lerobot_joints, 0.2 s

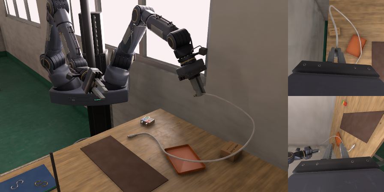R joints -60 45 -27 114 -6 -33 80, 497 158 194, 71 61 -34, -5 -44 -90, 26. L joints 11 32 -20 60 -22 54 16, 584 555 231, 31 38 -87, 61 -78 -12, 9. Torso joints 432. Camera 1494 346 632, -91 -1 -41, -1 100 -2
{"right_j1.pos": -60.5, "right_j2.pos": 45.3, "right_j3.pos": -27.0, "right_j4.pos": 113.6, "right_j5.pos": -6.4, "right_j6.pos": -33.2, "right_j7.pos": 80.2, "right_grip.pos": 23, "left_j1.pos": 11.0, "left_j2.pos": 32.3, "left_j3.pos": -19.8, "left_j4.pos": 59.7, "left_j5.pos": -21.8, "left_j6.pos": 53.9, "left_j7.pos": 15.6, "left_grip.pos": 9, "t1.pos": 431.9}

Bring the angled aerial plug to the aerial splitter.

{"right_j1.pos": -61.9, "right_j2.pos": 48.1, "right_j3.pos": -27.5, "right_j4.pos": 113.8, "right_j5.pos": -1.9, "right_j6.pos": -38.7, "right_j7.pos": 79.8, "right_grip.pos": 23, "left_j1.pos": 6.6, "left_j2.pos": 32.1, "left_j3.pos": -19.8, "left_j4.pos": 61.7, "left_j5.pos": -19.4, "left_j6.pos": 60.8, "left_j7.pos": 23.8, "left_grip.pos": 0, "t1.pos": 431.9}
